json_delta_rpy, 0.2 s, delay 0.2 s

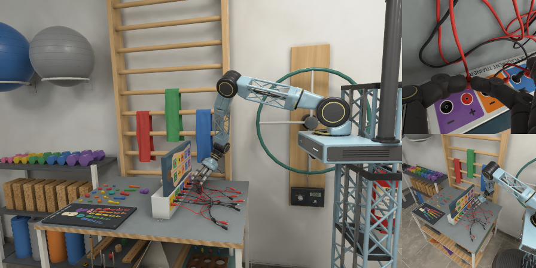R 720 -307 856, 53 34 -78, 4 91 42, 4, tips 0 -15 159, 30 96 175, 0 12 161, -30 96 176. Camera 542 1211 1394, 10 -98 -15, -99 -10 -4

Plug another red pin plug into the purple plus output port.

{"arm": {"position": {"x": 7.9, "y": -3.9, "z": 6.8}, "rotation": {"roll": -0.5, "pitch": -0.3, "yaw": 0.8}, "grip": 0.00}}
